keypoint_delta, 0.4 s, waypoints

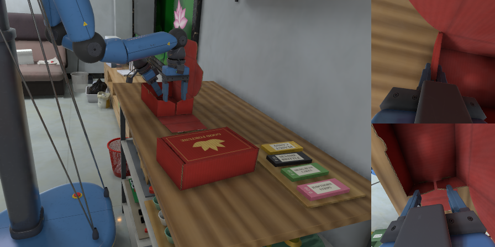R -19 350 1069, 1 100 1, 92 -1 39, 66. L -99 400 1285, 49 85 21, 40 0 -92, 15. Base. Camera 431, 3 39 92, 100 -7 0

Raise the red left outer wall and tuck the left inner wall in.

R500512499507501502499499499 L506518501492501512500500494 B500500500
